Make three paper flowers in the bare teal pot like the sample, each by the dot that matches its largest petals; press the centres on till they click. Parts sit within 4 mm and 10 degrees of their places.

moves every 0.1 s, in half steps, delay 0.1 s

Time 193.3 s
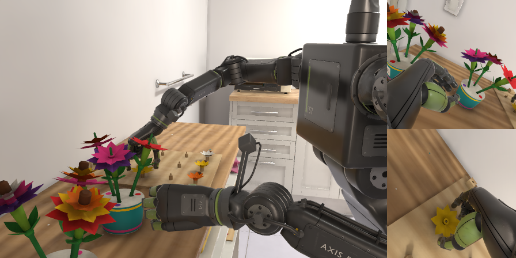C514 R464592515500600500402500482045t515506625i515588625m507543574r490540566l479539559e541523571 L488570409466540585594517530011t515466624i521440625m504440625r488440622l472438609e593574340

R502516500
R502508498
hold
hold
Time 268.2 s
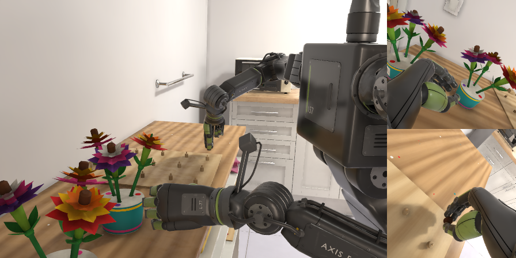C514 R518590570500600500503500600008t515534624i523558625m506557625r490540560l479539554e579519584 L488570409466540585594517530011t515466624i521440625m504440625r488440622l472438609e593574340

R450486412496510502500
R450488408494518503500r499501499l500501498
R454484406494524503500
R456480406491526505500
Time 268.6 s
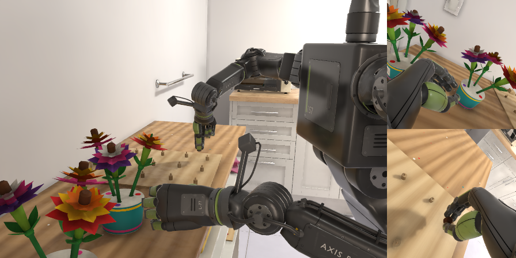C514 R508586552498600497510503599008t515534624i523558625m506557626r490540558l479541552e557515579 L488570409466541585594517530011t515466624i521440625m504440625r488440622l472438609e593574340

R458476407491526505500r500501499l500501499
R460472407491526505500
R464468407491524505500e426476441
R468466406491524505500t500509497r500502499e431454434
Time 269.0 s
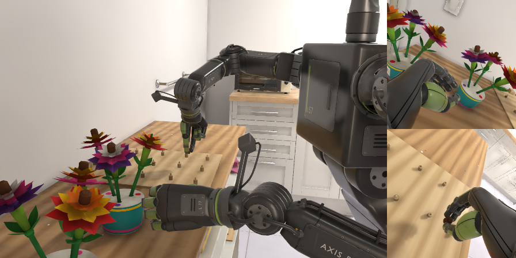C514 R498582532494600492529509595008t515534624i523558625m506557626r490541557l478542551e538513568 L488570409466541585594517530011t515466624i521440625m504440625r488440622l472438609e593574340

R470462408491526507500e441454435
R472458408491526507500e449468438
R474456409489524505500e455462435
R476452411489524505500e461458433
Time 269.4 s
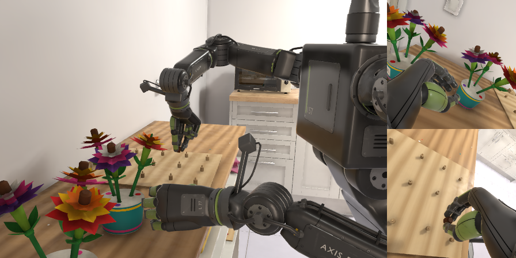C514 R491574511487598488546517587008t515534624i523558625m506558626r490543556l478542551e524504554 L488570409466540585594517530011t515466624i521440625m504440625r488440622l472438609e593574340

R480450411491526505500e467468436
R484448412491526505500
R486444412491524507500
R488442414491524507500
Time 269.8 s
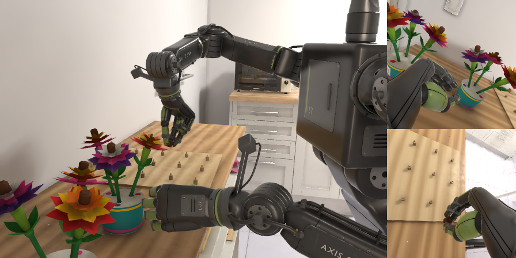C514 R486564491481597485561524576008t515534624i523558625m506558626r490543556l478542551e517497540 L488570409466540585594517530011t515466624i521440625m504440625r488440622l472438609e593574340

R490442414491524505500
R492440415491524505500
R494440415489524507500
R495444417489524507500
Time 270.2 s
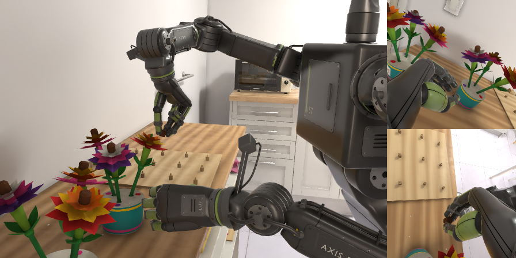C514 R483551472475595483572531562008t515534624i523558625m506558626r490543556l478542551e513492527 L488570409466540585594517530011t515466624i521440625m504440625r488440622l472438609e593574340

R498454429491522505500
R499468441494516503500
R496488461496512504500
R495504477498508504500e498498478
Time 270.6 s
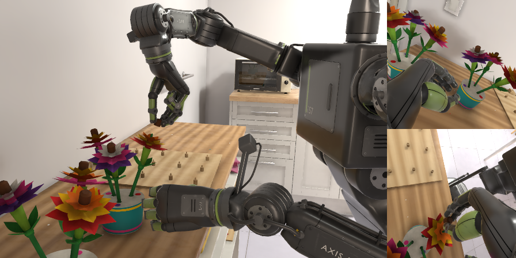C514 R482541456469593482580536548008t515534624i523558625m506558626r490543556l478542551e512488515 L488570409466540585594517530011t515466624i521440625m504440625r488440622l472438609e593574340

R495508491498504502500e499500488
hold
R502500502
hold
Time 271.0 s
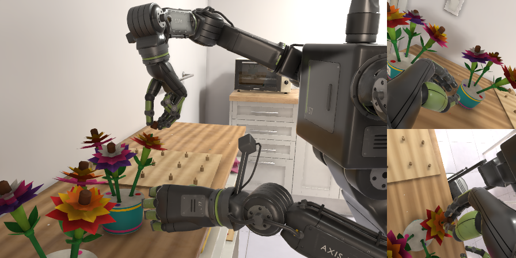C514 R480542452467593482581538544008t515534624i523558625m506558626r490543556l478542551e511488512 L488570409466540585594517530011t515466624i521440625m504440625r488440622l472438609e593574340

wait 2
R504498504
R505498507
hold
R504498504
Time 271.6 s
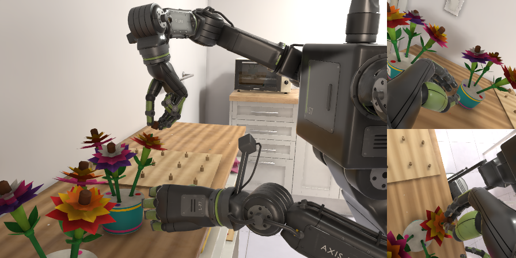C514 R481542453467593482581538544008t515534624i523558625m506558626r490543556l478542551e511488512 L488570409466540585594517530011t515466624i521440625m504440625r488440622l472438609e593574340

hold
hold
R498502500498498498500
R496504498494498495500
R498506498496498496500t501508498m500495497
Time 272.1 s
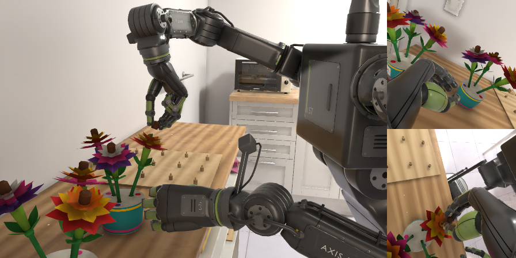C514 R480543452467593481581538544008t515534624i523558625m506558626r490543556l478542551e511488512 L488570409466540585594517530011t515466624i521440625m504440625r488440622l472438609e593574340

R500504500
R500504500
R500504502
R500506502
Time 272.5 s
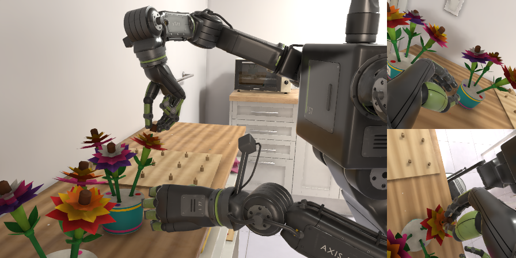C514 R480544452469593480582537545008t515534624i523557625m506557625r490543556l478542551e511490511 L488570409466540585594517530011t515466624i521440625m504440625r488440622l472438609e593574340

R500506502
R498508500
R498508500
hold
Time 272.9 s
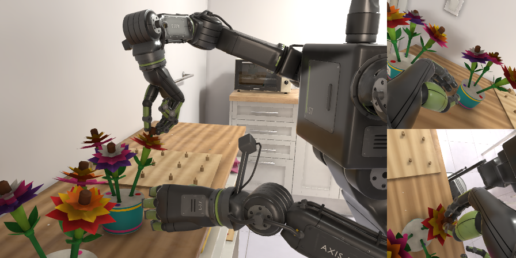C514 R479546451469593480582537545008t515534624i523557625m506557625r490543556l478542551e510491511 L488570409466540585594517530011t515466624i521440625m504440625r488440622l472438609e593574340

R502500502
Rt500509497i499497499m500497498
hold
Rt500507498m500497499
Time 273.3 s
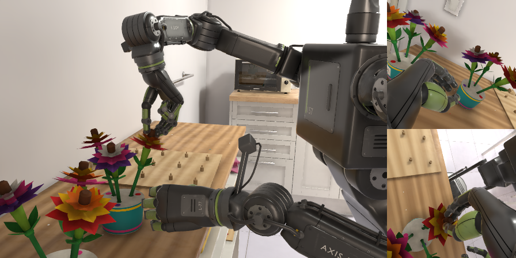C514 R479547451469593480582537545008t515534624i523558625m506557625r490543556l478542551e510491511 L488570409466540585594517530011t515466624i521440625m504440625r488440622l472438609e593574340

Rt500502500i500499500m500498500
Rt500498500i500501500m500501500
Rt500496500i500503500m500503500
Rt500495500i500505500m500505500
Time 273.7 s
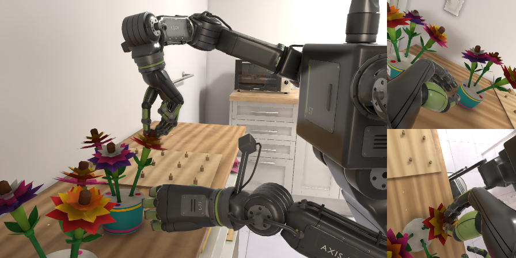C514 R479547451469593480582537545010t515533624i523559625m506558625r490543556l478542551e510491511 L488570409466540585594517530011t515466624i521440625m504440625r488440622l472438609e593574340

Rt500495500i500506500m500507500r500498504l500498504
Rt500497500m500505500r500499504l500499503
Rt500499500r500498507l501498506
R504496502r500500504l501499503
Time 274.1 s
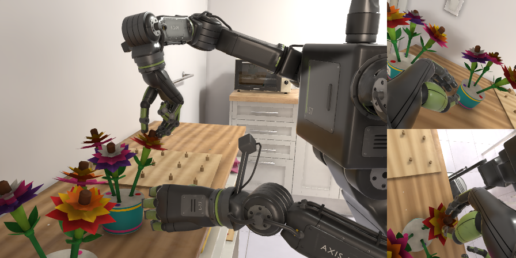C514 R479547451469593480582537545022t515528624i523565625m506565625r490542559l478541553e510491511 L488570409466540585594517530011t515466624i521440625m504440625r488440622l472438609e593574340

R506488505r500500503l500500503
R509478507r500500502l500500502
R511472507r500500502
R511472507
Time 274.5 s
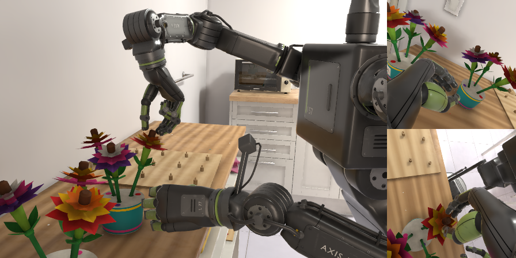C514 R479545452469593479582537545023t515527624i523565625m506566625r490541564l478540557e511490512 L488570409466540585594517530011t515466624i521440625m504440625r488440622l472438609e593574340

R509476507r500499501l500500501
R507482505r500499501
R506490503
Rr500500501
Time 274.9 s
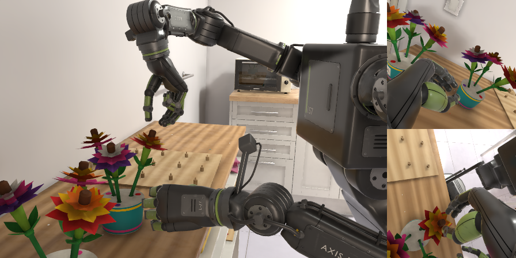C514 R481540453469593479582537545023t515527624i523565625m506566625r490540565l478540559e512488513 L488570409466540585594517530011t515466624i521440625m504440625r488440622l472438609e593574340

R502498502
hold
Ri500501500
Rt515506500i502513501m500505502r500500501
Rt538523492i503536498m500519504r499500517l501499507
